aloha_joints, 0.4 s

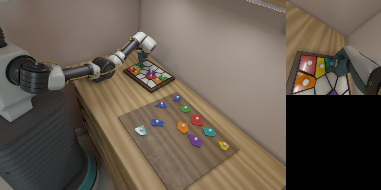R joints 73 8 42 33 -84 -51, 719 -228 45, 0 0 -100, 67 75 0, 7, tips 15 31 125, 15 63 126, 6 43 72, -10 41 65, -22 40 58. Torso joints 233. Base. Camera -219 -815 772, 63 37 -68, 54 -84 4
[1.283, 0.136, 0.728, 0.572, -1.471, -0.895, 0.07, 0.015, 0.031, 0.125, 0.015, 0.063, 0.126, 0.006, 0.043, 0.072, -0.010, 0.041, 0.065, -0.022, 0.040, 0.058, 0.233, 0.000, 0.000, 0.000]

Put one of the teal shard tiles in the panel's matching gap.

[1.289, 0.138, 0.753, 0.570, -1.497, -0.875, 0.12, 0.016, 0.028, 0.124, 0.015, 0.065, 0.125, 0.006, 0.043, 0.074, -0.010, 0.040, 0.066, -0.021, 0.039, 0.059, 0.233, 0.000, 0.000, 0.000]
